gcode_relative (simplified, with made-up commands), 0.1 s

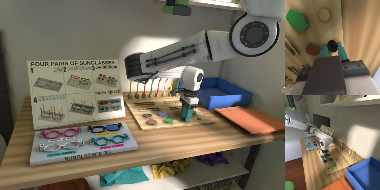R 678 -38 31, 0 0 -100, -99 -11 0, 33. Base. Camera -172 419 508, 90 -23 -37, -21 -97 9

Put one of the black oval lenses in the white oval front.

G91 G1 X-0.4 Y0.2 Z0.9 A0.0 B0.0 C0.0 S29.5
